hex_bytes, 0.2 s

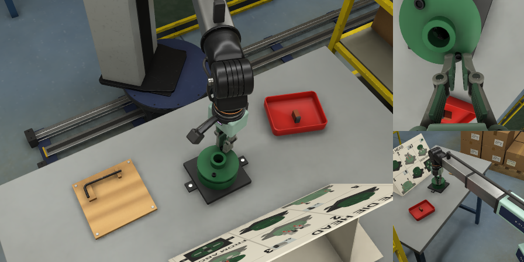R 71 868 557, 0 100 1, -69 0 73, 9. Base. Camera 944, 1 83 56, 100 -1 0

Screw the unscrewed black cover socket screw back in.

80B7D780181680ED65FFF800800800
